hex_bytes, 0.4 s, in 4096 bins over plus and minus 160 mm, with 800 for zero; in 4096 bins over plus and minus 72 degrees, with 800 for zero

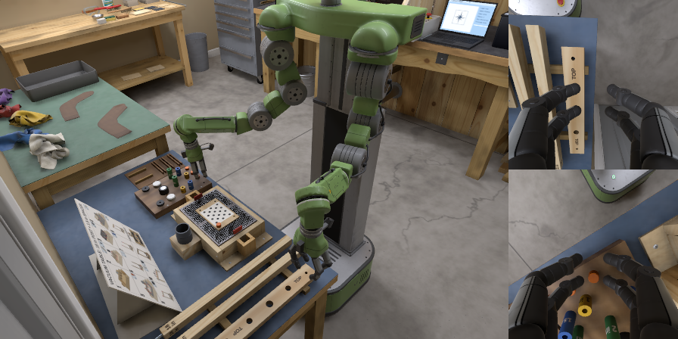R -299 948 1269, 11 99 2, 19 0 -98, 28, tips 19 -22 147, 18 22 147, -18 22 147, -18 -22 146. L 107 843 651, 0 100 0, 66 0 -75, 36, tips 18 26 146, 18 -26 146, -18 -25 147, -18 26 147. Base. Camera 1663, -4 60 80, 100 6 0

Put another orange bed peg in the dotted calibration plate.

7F27FC868800800800C8A8008148008008008008007E97F98008187FF800800800800800800B76800800800800800800800800800800800800800800800
